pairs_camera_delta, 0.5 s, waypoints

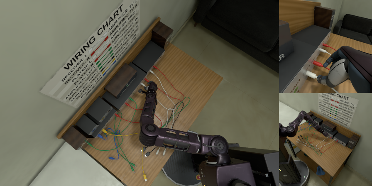R 52 -53 1204, -39 -8 92, 60 -77 19, 13, tips 12 22 104, 12 58 105, 6 37 62, -9 34 55, -18 33 50. Base. Camera 1240, 0 -24 -97

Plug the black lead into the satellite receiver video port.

position x=+9 y=+4 z=-8 grip=+3 thumb thumb_x=+0 thumb_y=-2 thumb_z=+0 index index_x=+0 index_y=+2 index_z=+0 middle middle_x=+0 middle_y=+0 middle_z=+0 ring ring_x=+0 ring_y=+0 ring_z=+0 little little_x=+0 little_y=+0 little_z=+0 | base forward=+0 left=+0 turn_left=+0.0
